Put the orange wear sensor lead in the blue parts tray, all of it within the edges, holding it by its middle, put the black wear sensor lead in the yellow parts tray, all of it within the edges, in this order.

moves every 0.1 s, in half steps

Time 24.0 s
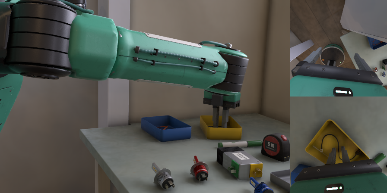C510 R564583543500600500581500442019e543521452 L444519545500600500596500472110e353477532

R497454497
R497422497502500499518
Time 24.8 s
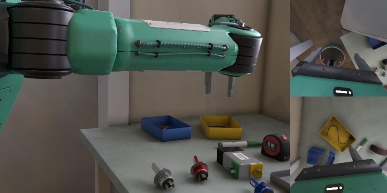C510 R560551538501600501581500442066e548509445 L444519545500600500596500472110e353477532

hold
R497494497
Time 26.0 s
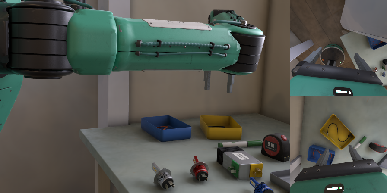C510 R560549537501600501581500442066e548508444 L444519545500600500596500472110e353477532

done
